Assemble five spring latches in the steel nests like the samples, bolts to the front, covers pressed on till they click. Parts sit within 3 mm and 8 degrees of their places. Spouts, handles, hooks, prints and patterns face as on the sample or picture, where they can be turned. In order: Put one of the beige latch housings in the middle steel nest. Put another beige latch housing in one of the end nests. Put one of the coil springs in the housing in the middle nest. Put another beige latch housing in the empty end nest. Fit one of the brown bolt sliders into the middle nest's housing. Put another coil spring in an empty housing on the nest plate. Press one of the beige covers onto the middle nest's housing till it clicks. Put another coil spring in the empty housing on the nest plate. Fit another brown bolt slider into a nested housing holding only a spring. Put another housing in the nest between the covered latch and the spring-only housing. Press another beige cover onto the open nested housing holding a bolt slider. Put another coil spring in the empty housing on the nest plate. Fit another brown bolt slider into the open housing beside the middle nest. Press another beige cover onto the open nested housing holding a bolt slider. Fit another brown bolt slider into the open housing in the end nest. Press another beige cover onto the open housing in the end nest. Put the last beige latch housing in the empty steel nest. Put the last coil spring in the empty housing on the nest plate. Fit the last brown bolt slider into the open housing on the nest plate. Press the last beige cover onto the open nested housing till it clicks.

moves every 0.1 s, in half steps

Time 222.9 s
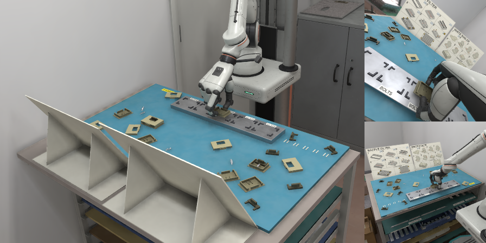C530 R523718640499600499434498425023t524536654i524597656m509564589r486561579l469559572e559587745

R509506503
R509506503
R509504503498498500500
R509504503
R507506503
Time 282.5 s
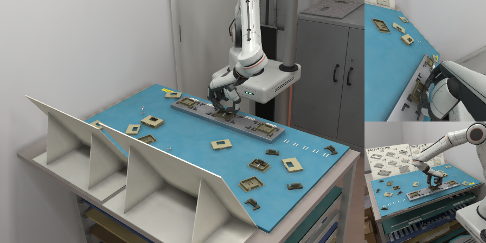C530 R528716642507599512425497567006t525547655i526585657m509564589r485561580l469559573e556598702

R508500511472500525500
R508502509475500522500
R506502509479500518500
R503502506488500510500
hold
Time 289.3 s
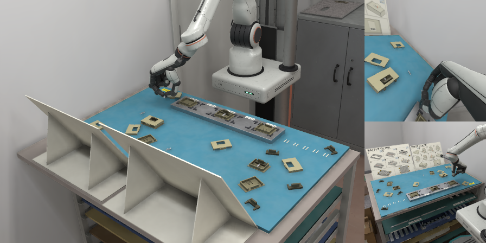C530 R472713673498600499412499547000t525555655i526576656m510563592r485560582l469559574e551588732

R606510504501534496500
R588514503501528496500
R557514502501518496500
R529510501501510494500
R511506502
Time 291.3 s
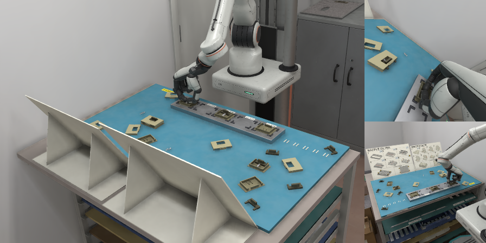C530 R491719670500600500425500566000t525554655i526576656m510563592r485560582l469559574e551590726

Rt500501500i500499500
R498498500t500499500i500501500
Rt500498500
Rt500498500i500502500
R500496502t500495500i499506500m500500503r500499503l500499502
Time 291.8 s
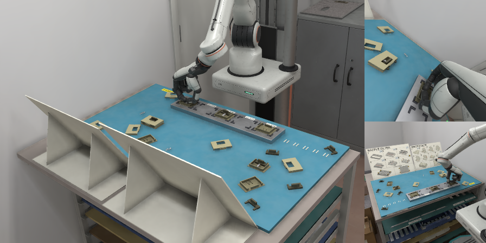C530 R491719670500600500425500566000t524553655i526577656m510563592r485560582l469559574e551590726

R501492504t500497500i499507500r500500505l501498505
R503484506m500496506r500499505l500499505
R506478509m500497507r500500505l500501504
R507478517l500500502
R508482523m499500503r500500503l501500502
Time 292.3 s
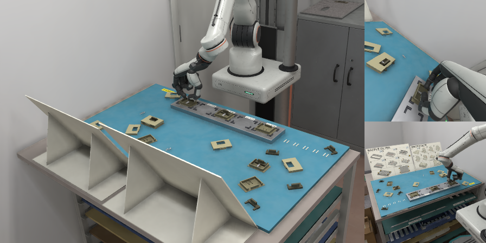C530 R492715671500600500425500566001t524550655i525584657m510559600r486559589l469558580e553589730

R506486523m499501503r500500503l501500502
R505490519l501500502
R504496511m500501502r500499502l500499501
Rm500501502l500499501
Rm500501502r500499501
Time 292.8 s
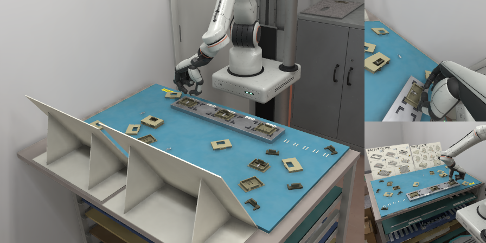C530 R493713675500600499425500566001t524550655i525585657m509560603r486558593l469557583e554588734

Rm500501502r500499501l501499501
R498498500t500497500i500502500
R493498495500498500500t500491500i499508500m500501501l501499501
R482498487500494500500t499486500i498513500
R458500469500486502500t498484504i497516504
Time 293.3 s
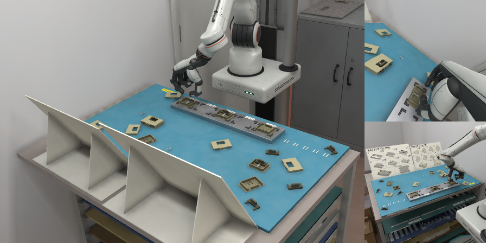C530 R490713673500600500423500564019t524538655i524596657m509562605r486557594l470555585e554588733

R434500448500478502500t498488506i498511505
R411500430500474502500
R399500420500470502500t499498502
R392500413500466502500t499500500
R392498413499466504500
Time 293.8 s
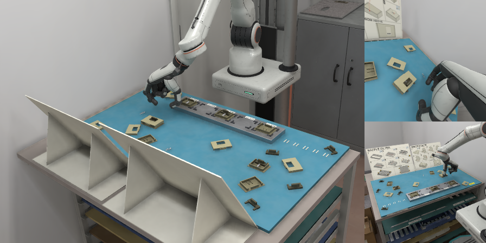C530 R468714655500600502410500544032t522529661i522604662m509562605r486557594l470555585e544593719

R392500413497466505500t501500500
R394504417497468505500
R404512425497470505500
R422518438497474505500
R449516460497484505500
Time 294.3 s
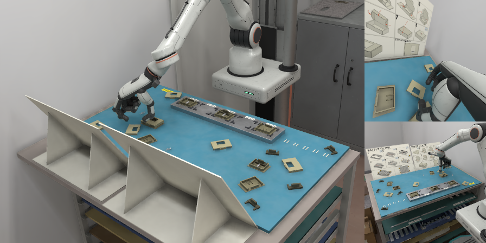C530 R441717634500600502401499516032t522529661i522604662m509562605r486557594l470555585e529603705

R474508480497492505500
R491502493
hold
hold
hold
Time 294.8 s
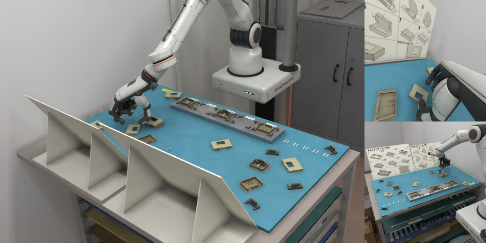C530 R437718631498600501401498513032t522529661i522604662m509562605r486557594l470555585e528604703

R503504495
R505512491
R505520491
R503522493498500502500
R502518498
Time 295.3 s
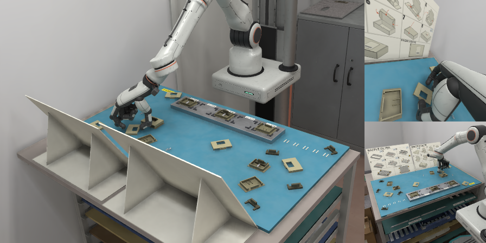C530 R438722629497600500401497513032t522529661i522604662m509562605r486557594l470555585e527606701

R500512500t501502495i501498495
R500510502t501508494i501492495
R500510502t500506498i499500500
R500508502t499500501i500499501m500500498r500500498l500500499
R500506502t501501498i501497497m500499495r500500496l501500496
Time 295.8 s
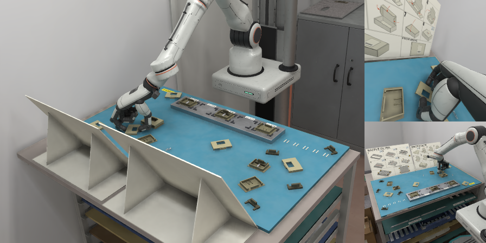C530 R438725628497600500401497513025t523534656i523600659m509562604r486557593l470555584e526607700

Ri501495496r500500496l501501496
Rm500500495r500500496l501501496
Rt500505499i500496499m500500495r500500496l501501496
Rm500500496r500501496
Rm500501496r500501496l500501497
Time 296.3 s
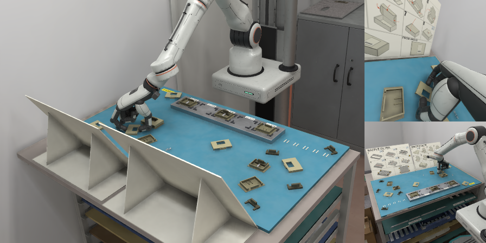C530 R438726629497600500401497513024t524534655i524598656m509561596r486557586l470557577e526607700

R500494502r500501497
R500484502
R502464502m500501499r499502498l500501499
R505446503500498500500t500506499i501495499m500501498l500501498
R519444505500494500500m500501497r500501497l500501498
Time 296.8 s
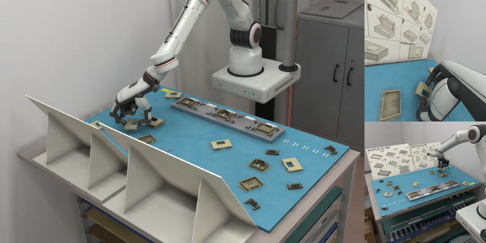C530 R438719629496600500401497512025t524535655i524599657m509563593r486559583l469558575e528605702

R538454508500488498500m500500497r500501497l500501498
R569472510500476500500
R596488514500466500500
R616498517500462500500m500501499r500501499l501500499
R625498517500458500500
